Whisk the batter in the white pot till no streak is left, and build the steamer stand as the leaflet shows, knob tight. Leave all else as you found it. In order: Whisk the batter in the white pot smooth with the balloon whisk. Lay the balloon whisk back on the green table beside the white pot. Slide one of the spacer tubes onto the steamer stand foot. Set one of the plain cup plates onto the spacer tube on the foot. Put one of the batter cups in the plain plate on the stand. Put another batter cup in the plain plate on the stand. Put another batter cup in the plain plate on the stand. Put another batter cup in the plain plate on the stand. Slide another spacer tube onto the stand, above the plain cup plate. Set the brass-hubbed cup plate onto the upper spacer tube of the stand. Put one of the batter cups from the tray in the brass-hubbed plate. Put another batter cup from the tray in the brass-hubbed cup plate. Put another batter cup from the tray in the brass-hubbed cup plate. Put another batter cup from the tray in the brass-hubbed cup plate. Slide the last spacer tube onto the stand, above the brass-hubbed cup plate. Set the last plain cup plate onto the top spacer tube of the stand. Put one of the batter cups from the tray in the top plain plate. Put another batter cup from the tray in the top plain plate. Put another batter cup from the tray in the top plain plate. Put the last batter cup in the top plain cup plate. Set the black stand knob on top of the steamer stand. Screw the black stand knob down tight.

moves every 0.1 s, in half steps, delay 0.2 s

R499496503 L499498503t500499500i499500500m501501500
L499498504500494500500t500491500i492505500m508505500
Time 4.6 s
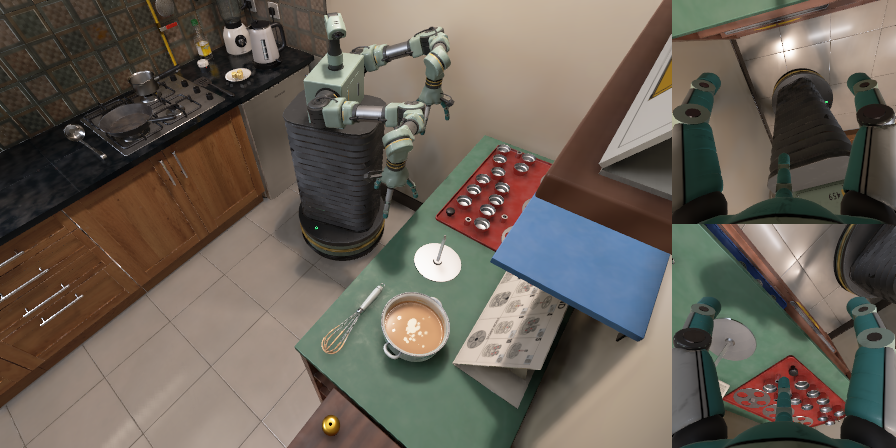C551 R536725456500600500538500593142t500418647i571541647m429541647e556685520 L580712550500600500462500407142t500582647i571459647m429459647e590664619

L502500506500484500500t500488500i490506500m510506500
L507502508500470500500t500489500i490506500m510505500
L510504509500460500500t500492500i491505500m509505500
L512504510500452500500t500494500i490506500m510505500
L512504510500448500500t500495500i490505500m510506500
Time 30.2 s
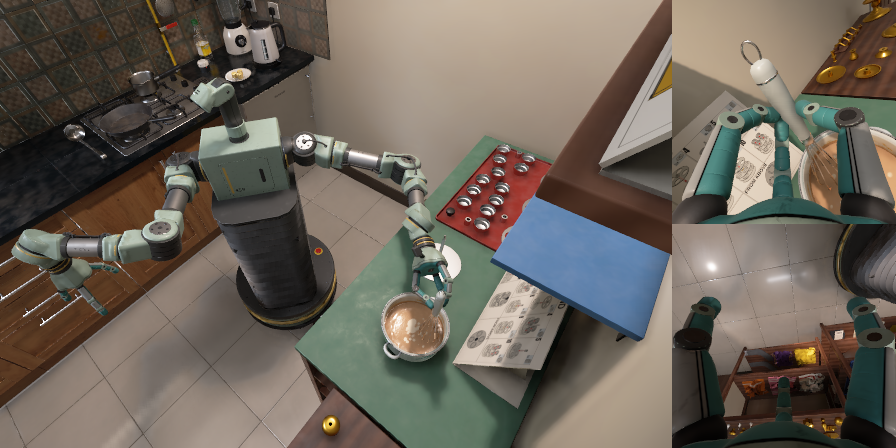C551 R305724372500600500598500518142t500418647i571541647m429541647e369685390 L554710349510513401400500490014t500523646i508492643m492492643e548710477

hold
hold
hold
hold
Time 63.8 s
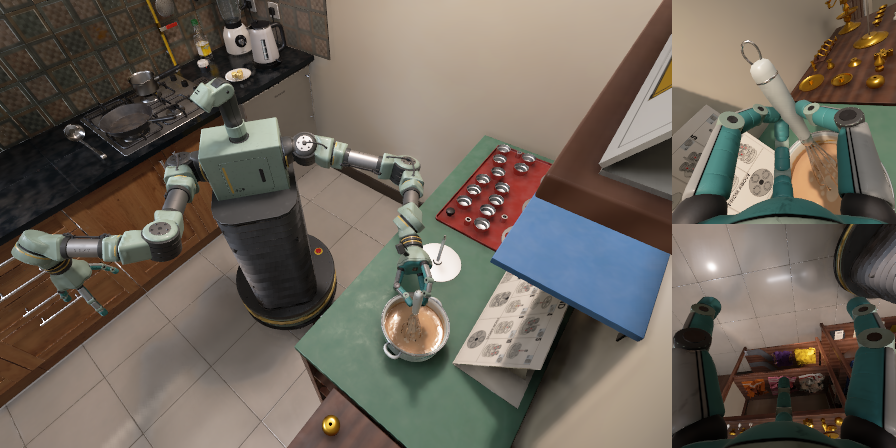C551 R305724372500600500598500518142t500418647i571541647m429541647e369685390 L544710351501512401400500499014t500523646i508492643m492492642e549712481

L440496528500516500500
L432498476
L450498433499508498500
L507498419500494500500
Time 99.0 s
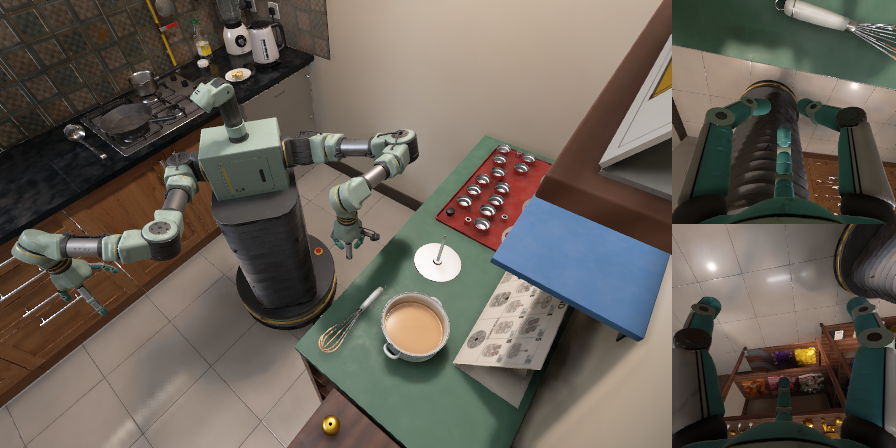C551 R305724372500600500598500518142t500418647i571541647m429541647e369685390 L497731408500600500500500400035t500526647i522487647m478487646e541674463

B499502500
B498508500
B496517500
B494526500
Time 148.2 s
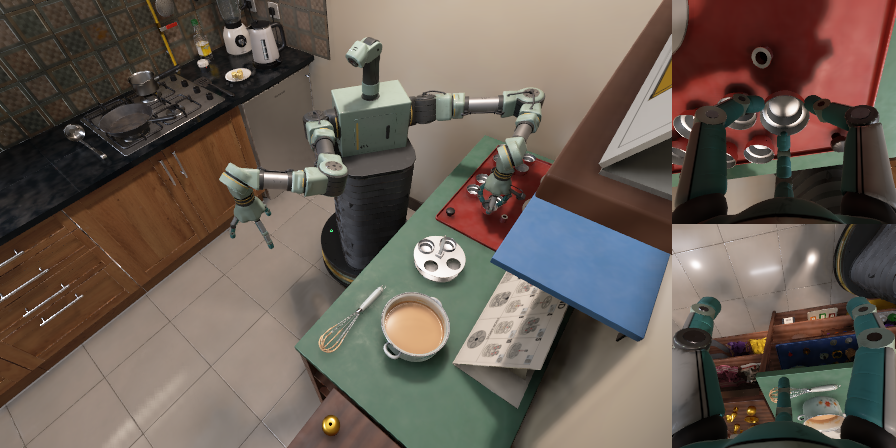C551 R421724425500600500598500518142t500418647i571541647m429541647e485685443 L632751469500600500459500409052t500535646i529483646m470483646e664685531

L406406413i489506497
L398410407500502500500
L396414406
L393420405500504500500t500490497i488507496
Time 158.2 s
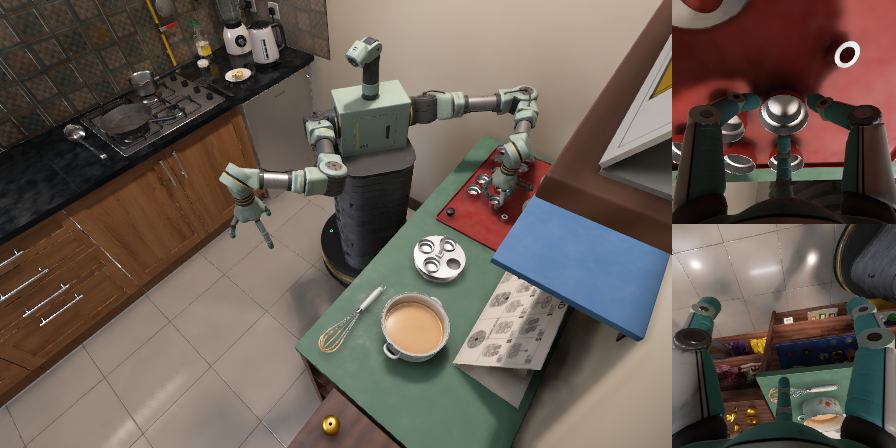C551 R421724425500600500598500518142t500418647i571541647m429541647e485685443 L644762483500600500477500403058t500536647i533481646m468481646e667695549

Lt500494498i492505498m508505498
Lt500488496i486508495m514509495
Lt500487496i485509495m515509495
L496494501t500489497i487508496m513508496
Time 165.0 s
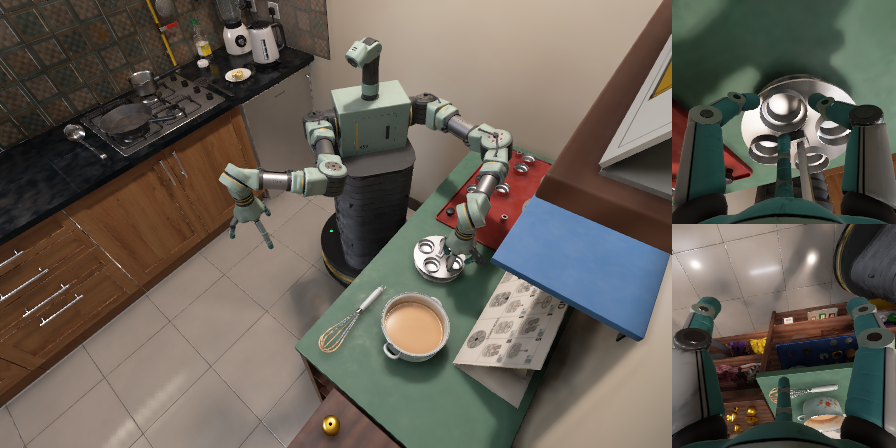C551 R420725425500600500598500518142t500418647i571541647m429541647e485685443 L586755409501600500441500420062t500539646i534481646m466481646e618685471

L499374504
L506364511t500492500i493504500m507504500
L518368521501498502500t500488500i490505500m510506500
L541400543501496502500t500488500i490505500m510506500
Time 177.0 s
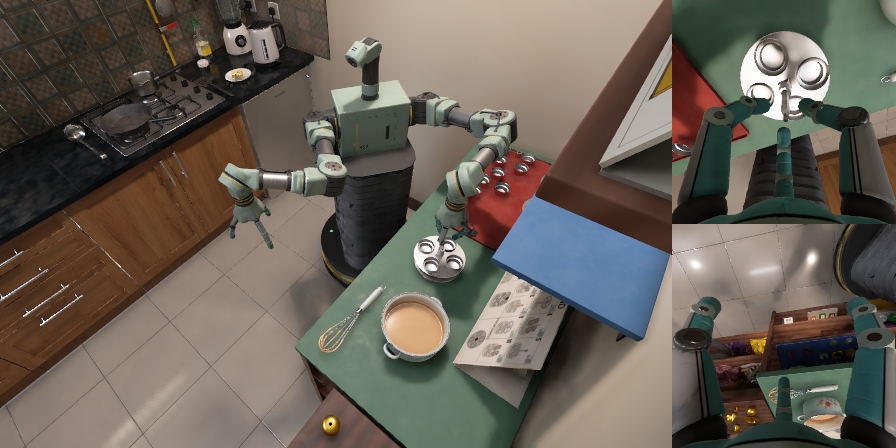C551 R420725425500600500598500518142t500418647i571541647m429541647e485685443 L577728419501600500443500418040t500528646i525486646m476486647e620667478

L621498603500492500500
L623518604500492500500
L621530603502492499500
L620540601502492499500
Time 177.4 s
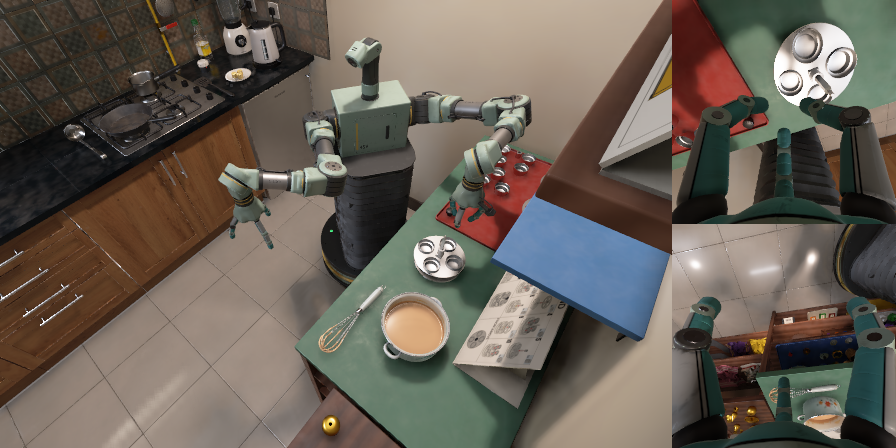C551 R420725425500600500598500518142t500418647i571541647m429541647e485685443 L593723432500600499446500416041t500529646i525486646m475486647e637665492

L620544601
L621548599500494500500
L622550596500494500500
L623552593500492500500
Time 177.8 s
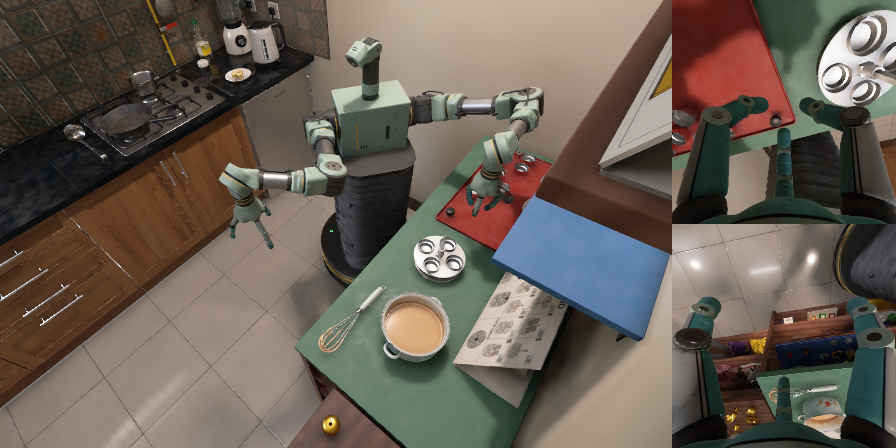C551 R420725425500600500598500518142t500418647i571541647m429541647e485685443 L611729447501600499449500414041t500529646i525486646m475486647e651671508

L623550592502492499500
L625548591502492499500
L628546588502494499500
L631544586500494500500
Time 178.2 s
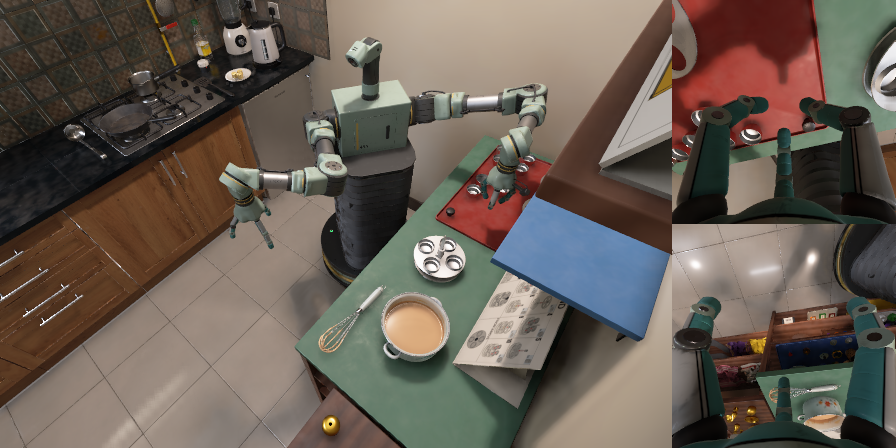C551 R421724425500600500598500518142t500418647i571541647m429541647e485685443 L630737460500600499452500412041t500529646i525486646m475486647e661679526

L634540581500494500500
L636536580500492500500
L639530577
L642526574501492497500
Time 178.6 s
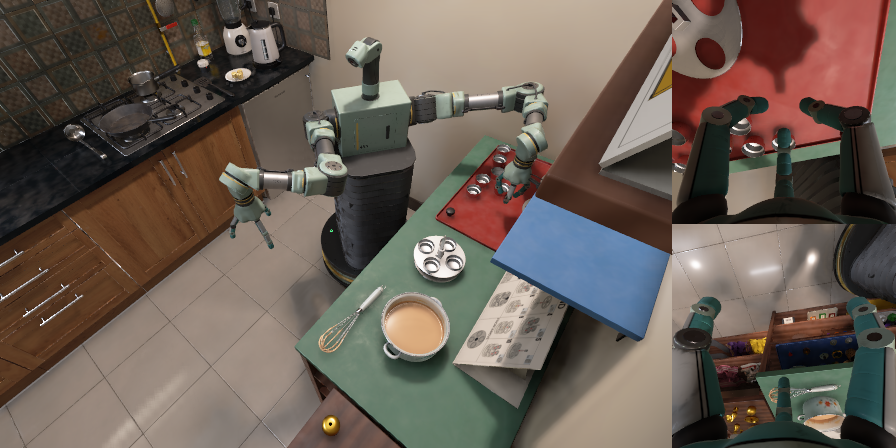C551 R421724425500600500598500518142t500418647i571541647m429541647e485685443 L650744472500600499455499411041t500529646i525486646m475486647e666687544

L642522569501494497500
L644520569501494497500
L645518566500494500500
L647514566500494500500
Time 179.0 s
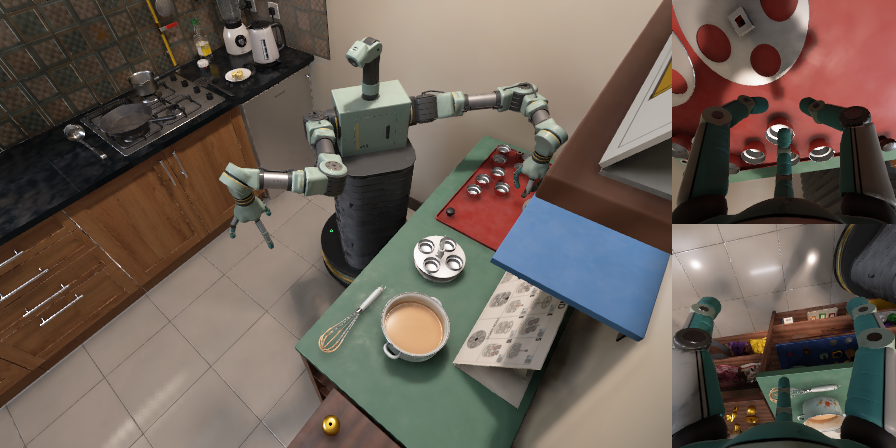C551 R421724425500600500598500518142t500418647i571541647m429541647e485685443 L671748483500600500458500409041t500529646i525486646m475486647e667694555

L647512566500494500500
L647512566501494497500
L649510563501494497500
L646508562501494497500
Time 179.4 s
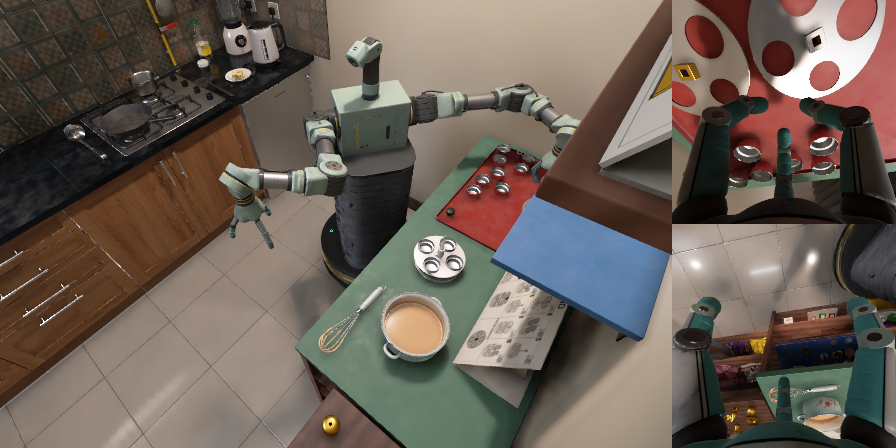C551 R421724425500600500598500518142t500418647i571541647m429541647e485685443 L693751492499600500461499408041t500529646i525486646m475486647e667697558

L633506556499494498500
L613504548
L578500533499496496500
hold
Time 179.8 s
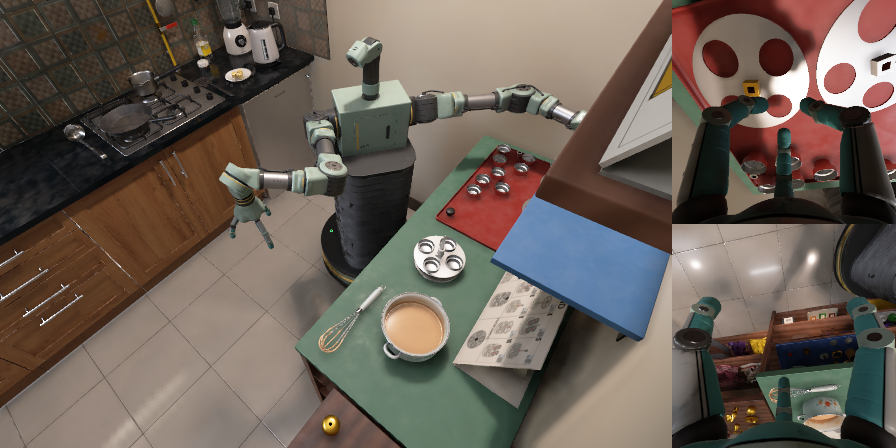C551 R421724425500600500598500518142t500418647i571541647m429541647e485685443 L715753501499600500464499407041t500529646i525486646m475486647e667695552

hold
hold
hold
hold
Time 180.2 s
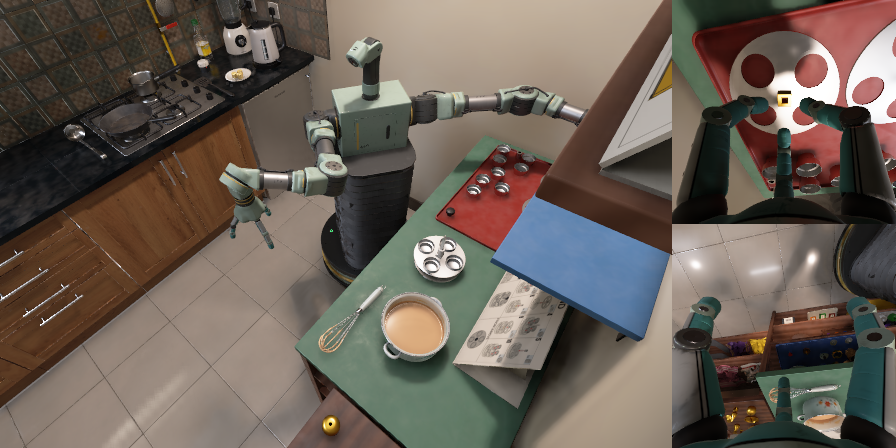C551 R421724425500600500598500518142t500418647i571541647m429541647e485685443 L723753504500600499465499406041t500529646i525486646m475486647e667694549

hold
hold
L494496502
L492496503
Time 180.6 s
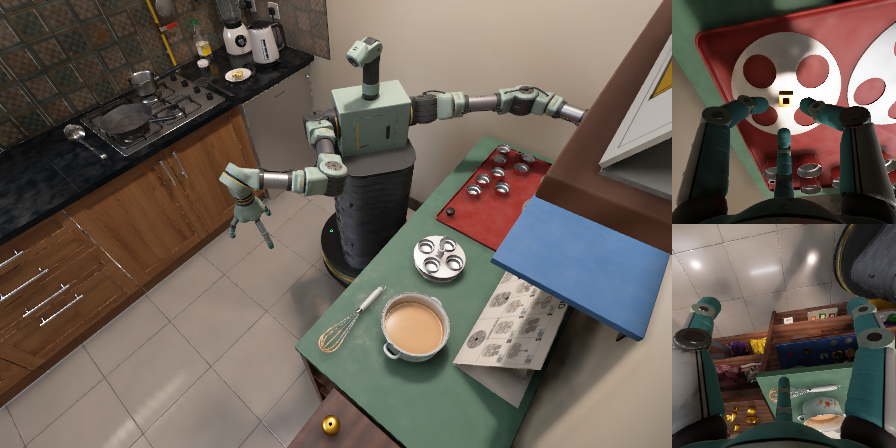C551 R421724425500600500598500518142t500418647i571541647m429541647e485685443 L723753504500600499466500406041t500529646i525486646m475486647e667694549

hold
L494496502
hold
hold
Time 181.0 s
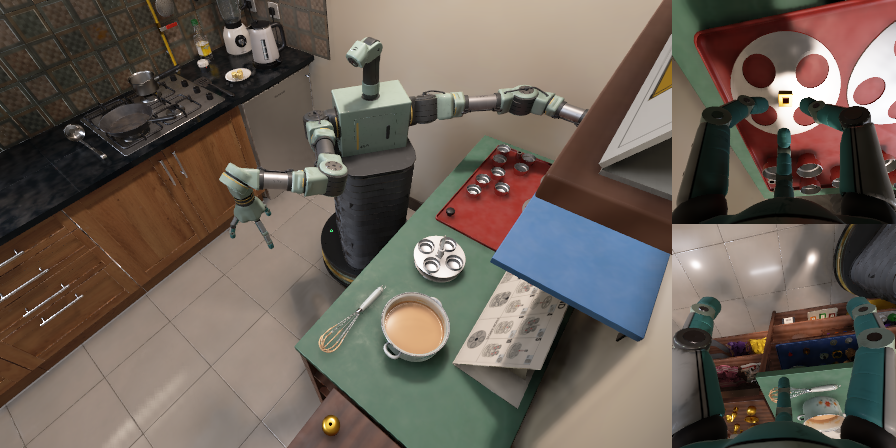C551 R421724425500600500598500518142t500418647i571541647m429541647e485685443 L722753504501600499466500406041t500529646i525486646m475486647e667694549

L494526502503500501500
L492552501
L492570503
L494566502
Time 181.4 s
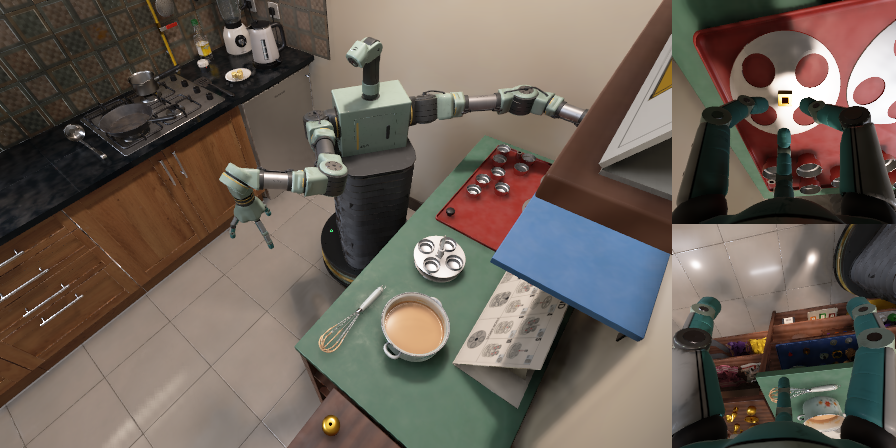C551 R421724425500600500598500518142t500418647i571541647m429541647e485685443 L722755504500600500465500406041t500529646i525486646m475486647e667695549

L494546502
hold
hold
Lt500496500i497502500m504502500
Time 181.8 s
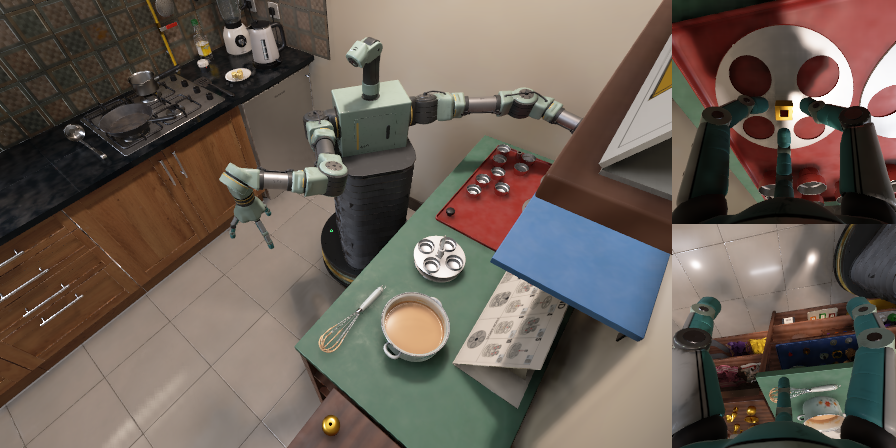C551 R421724425500600500598500518142t500418647i571541647m429541647e485685443 L722765504500600501466501406041t500529646i525486646m475486647e667697548

Lt500489500i490505500m509505500
L499496503t500495498i493504497m508505497
Lt500498500i498501500m502501500
Lt500498500i497501499m503502499
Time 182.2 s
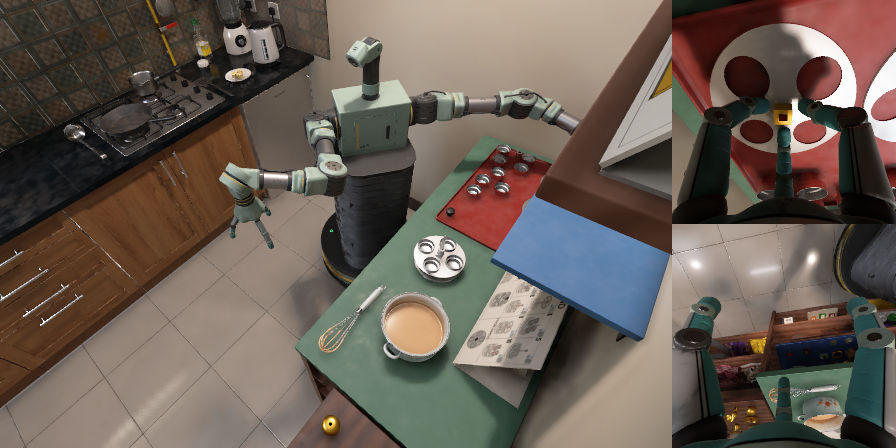C551 R421724425500600500598500518142t500418647i571541647m429541647e485685443 L721765504500600501466501406029t500522646i520488647m480489647e667697548

Lt500489496i487508494m513507494
Lt500480491i477514487m523513486
Lt500479489i475515483m525514483
L496492501t500481490i477514485m521512486
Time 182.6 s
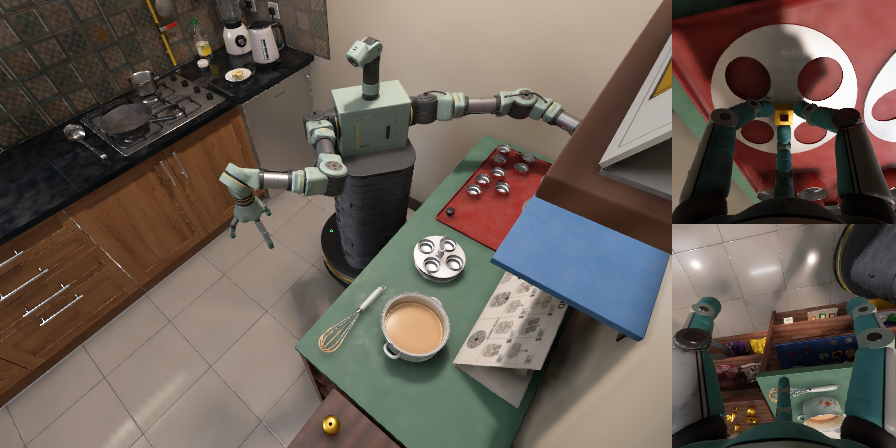C551 R421724425500600500598500518142t500418647i571541647m429541647e485685443 L722765504500600501466501406021t500519645i516490645m485492645e667697548

L496472501t500483491i479513486m519511487e497488492
L494450502t500484492i480513488m518511489e499480498
L487422498i481513488m517510489
L472406493t500485493m517510490
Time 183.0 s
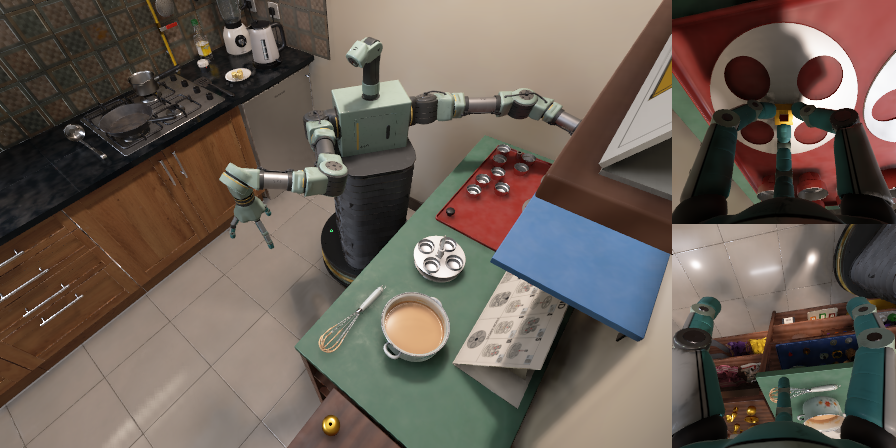C551 R421724425500600500598500518142t500418647i571541647m429541647e485685443 L722764504500600501466501406019t500518645i515490645m487492644e667696549

L436416481500498500500i482513489m516509490
L401436468500496500500
L372460457t500485493i483512490m516509491
L357474452500496500500
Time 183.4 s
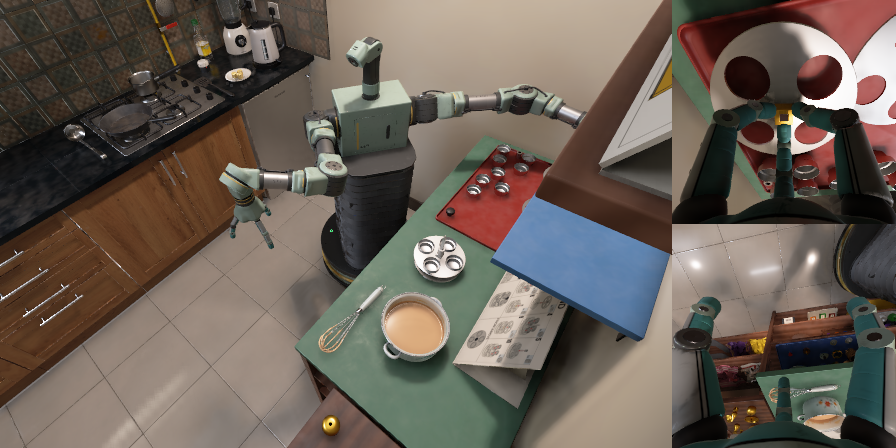C551 R421724425500600500598500518142t500418647i571541647m429541647e485685443 L717753502500600500466500406019t500519645i516490645m486492644e667694554

L351482448500496500500t500486493m515508492
L349486447
L348486445500496500500i484512490m514508492
L348486445
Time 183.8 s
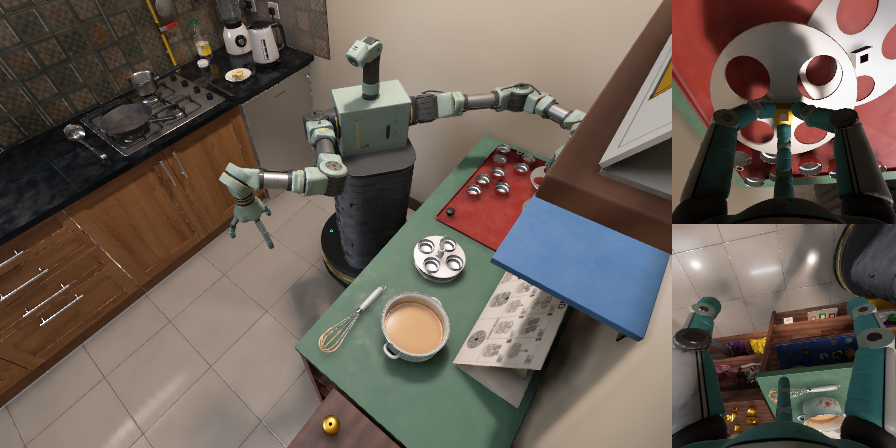C551 R421724425500600500598500518142t500418647i571541647m429541647e485685443 L697749495500600501468501405019t500519645i516490645m487492645e667697559

L349482442499496503500t500487493
L351480441499496503500i485512490
L354476438e498460435
L355470436501496502500e495450421
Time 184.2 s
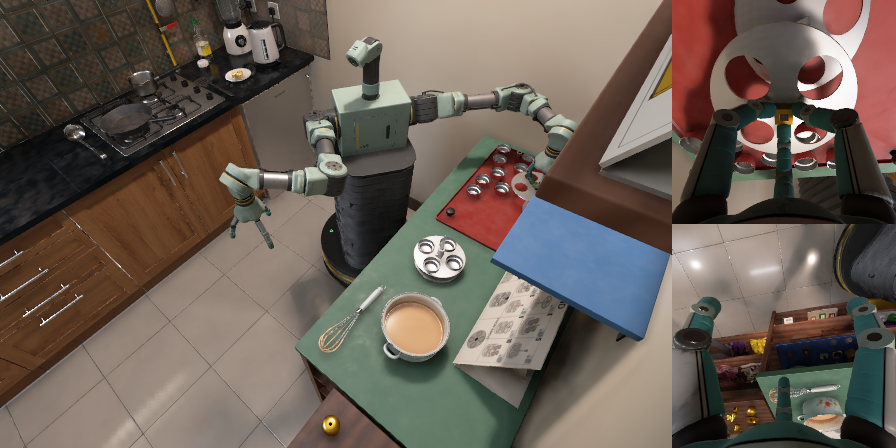C551 R421724425500600500598500518142t500418647i571541647m429541647e485685443 L675748486500600501469501405019t500519645i516490645m486492645e667695555

L358464432501496502500t500486493i483513489e491446410
L361458429e485444401
L365454428498496501500e478444393
L368450425498496501500e470440388
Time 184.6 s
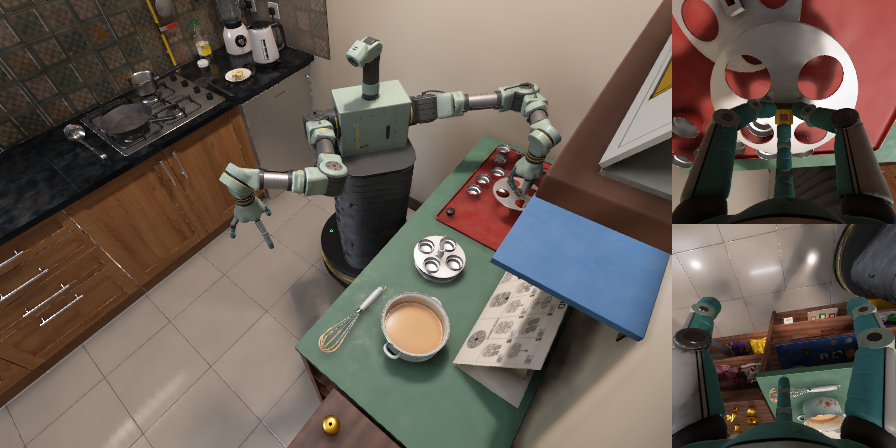C551 R421724425500600500598500518142t500418647i571541647m429541647e485685443 L654744476500600501471501404019t500519645i516491645m487492645e666687543

L371444421498496501500e461440382
L374442418500496500500e453444377
L377438415500496500500
L379440412
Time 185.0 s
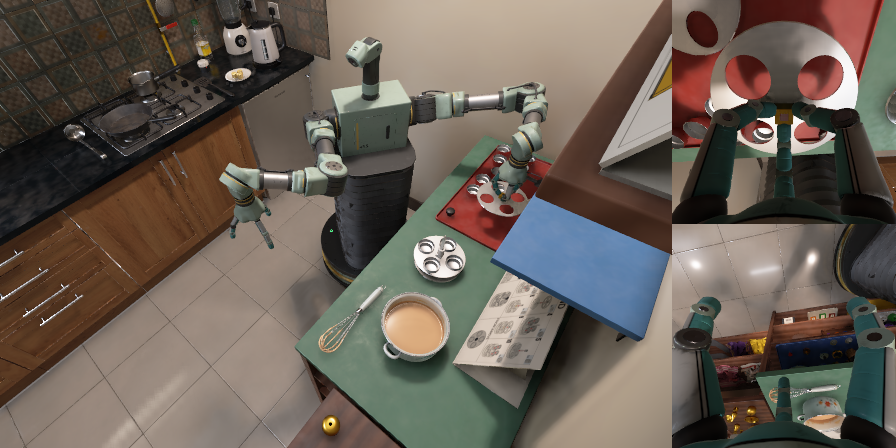C551 R421724425500600500598500518142t500418647i571541647m429541647e485685443 L635737465500600501473501404019t500519645i516491645m487492645e662679527

L378440410
L380442410498496501500
L379446408
L379452408
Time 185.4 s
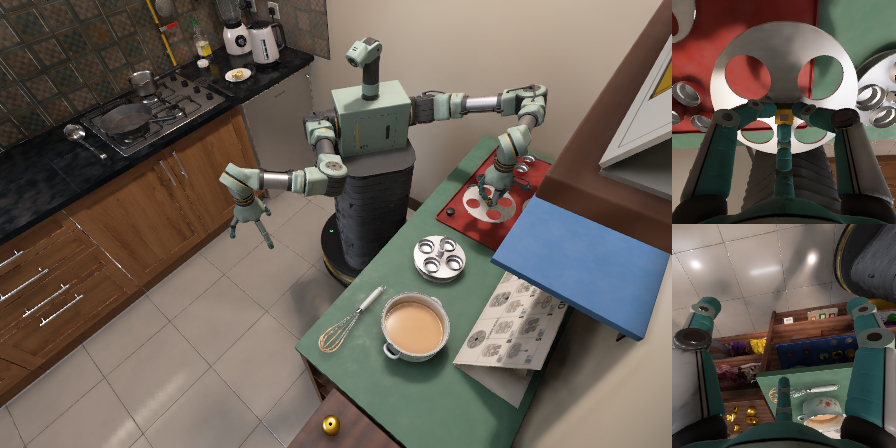C551 R421724425500600500598500518142t500418647i571541647m429541647e485685443 L617729451500600501475501403019t500519645i516491645m487492645e652671509

L378458406498496501500
L378466404
L377476402500496500500
L380484403
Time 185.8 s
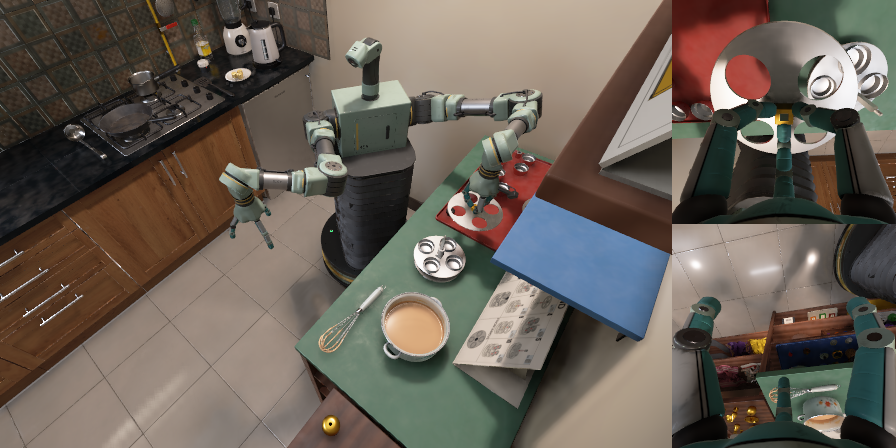C551 R421724425500600500598500518142t500418647i571541647m429541647e485685443 L599722437500600501477501403019t500519645i516491645m487492645e638666493

L391490410t500485493i484514490
L406494423498498501500
L435494449
hold
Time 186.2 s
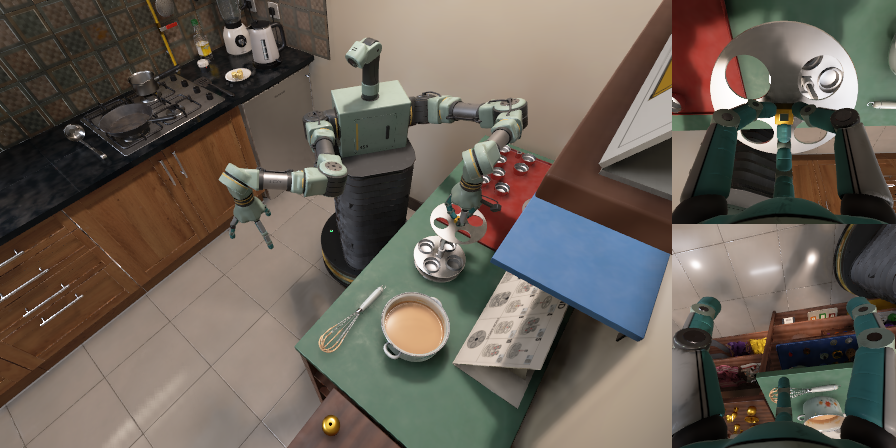C551 R420725425500600500598500518142t500418647i571541647m429541647e485685443 L582720422500600501478501402019t500519645i516491645m487492645e620665479

hold
hold
L501498502
Lt501486493m512508493
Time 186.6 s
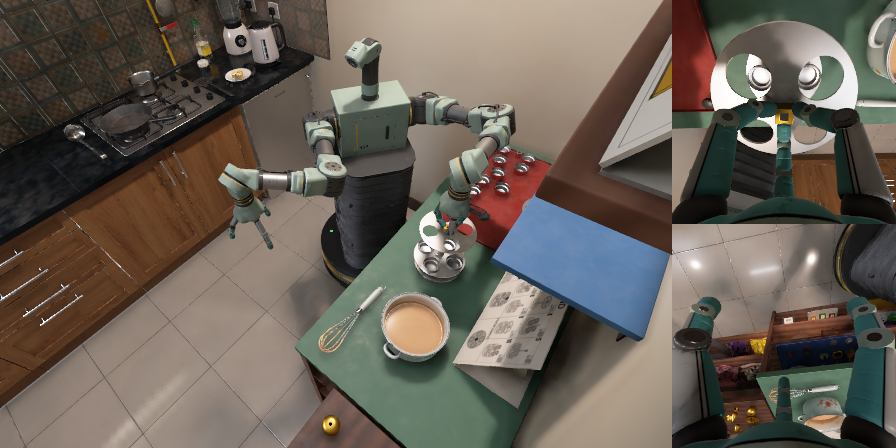C551 R420725425500600500598500518142t500418647i571541647m429541647e485685443 L575719417500600501479501402019t500519645i516491645m487492645e615665476

hold
hold
L501496504
L504498505
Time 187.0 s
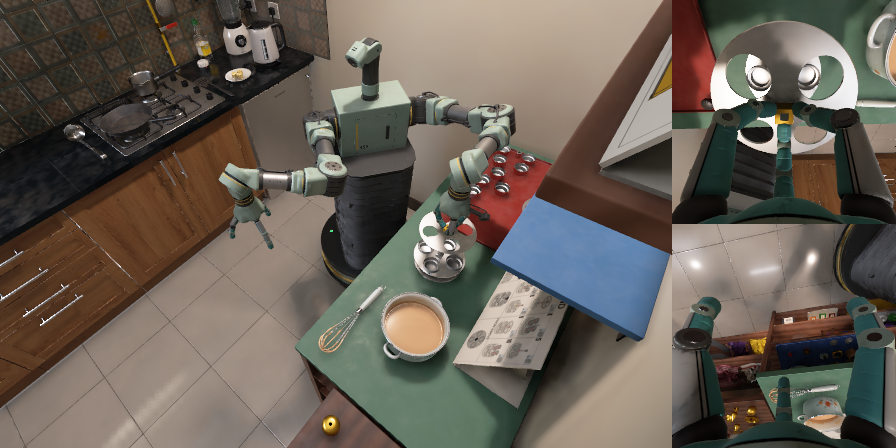C551 R420725425500600500598500518142t500418647i571541647m429541647e485685443 L575720417500600500479500402019t500519645i516491645m487493645e615665476

hold
L503498503
hold
hold
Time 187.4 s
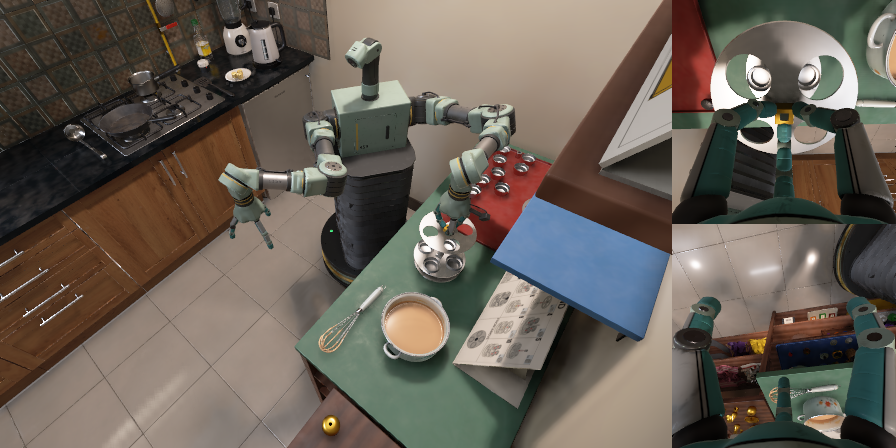C551 R420725425500600500598500518142t500418647i571541647m429541647e485685443 L576720417500600500478500402019t500519645i516491645m487493645e615665476

L499508504500498500500
L498518507497496499500
L499530509
L498534507
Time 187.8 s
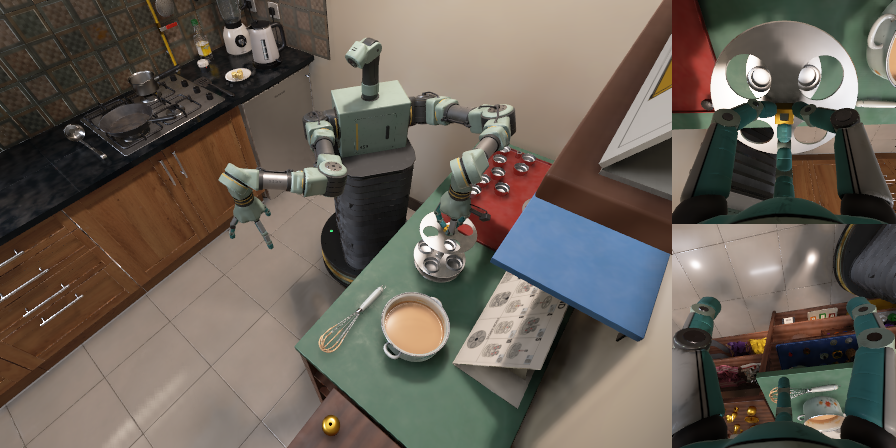C551 R420725425500600500598500518142t500418647i571541647m429541647e485685443 L576720417500600500479500402019t500519645i516491645m487493645e615666476

L500536506
L499536504
L499536504
L501536502
